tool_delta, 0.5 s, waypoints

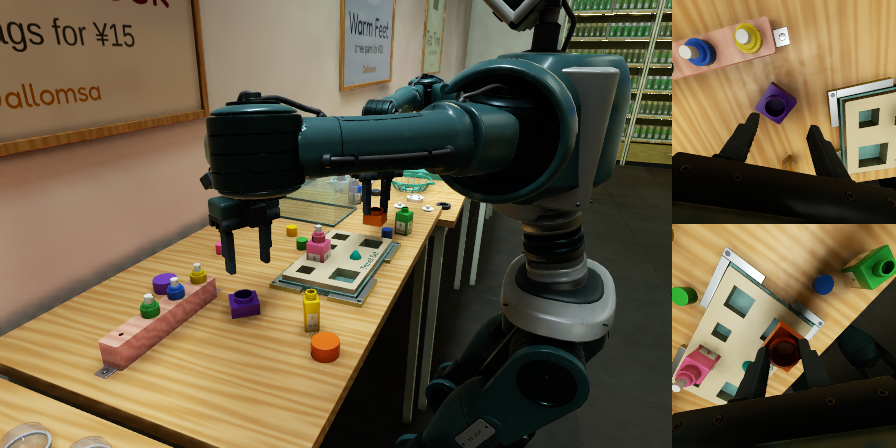R 93 325 938, 0 100 0, 89 0 46, 35. L -151 339 688, 0 100 -1, 75 1 67, 58. Base. Camera 1283, 0 36 93, 100 -1 0

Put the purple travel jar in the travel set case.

R494486536500499497496 L497485537500500488500 B500500500
